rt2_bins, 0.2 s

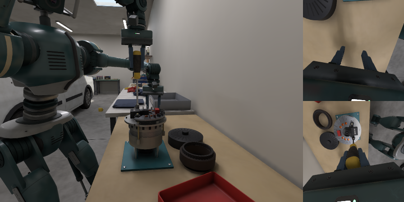R 399 34 353, -1 3 -100, -89 -45 0, 29. L 409 267 132, -1 0 -100, -100 -8 1, 52. Base. Camera 595 -518 327, -24 95 -19, 97 24 0

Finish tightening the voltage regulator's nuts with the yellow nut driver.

0 128 128 136 128 128 130 255 128 128 128 128 128 128 135 128 128 128
